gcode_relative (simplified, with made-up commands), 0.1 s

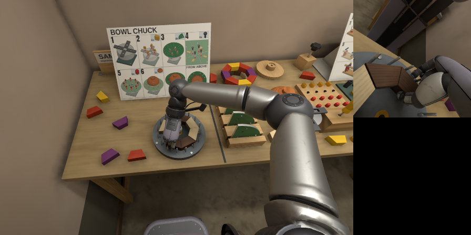R 403 -28 893, 0 1 -100, -92 39 0, 17, tips 13 18 104, 12 57 106, 6 38 53, -8 36 47. Base. Head -6 54. Camera 124 -9 1445, 58 -6 -81, -10 -100 0

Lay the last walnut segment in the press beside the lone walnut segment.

G91 G1 X0.0 Y0.0 Z1.1 A0.0 B0.0 C0.0 S17.7
M100 (thumb) -0.1 -3.4 0.5
M100 (index) -0.5 3.6 0.5
M100 (ring) 0.0 -1.1 1.0
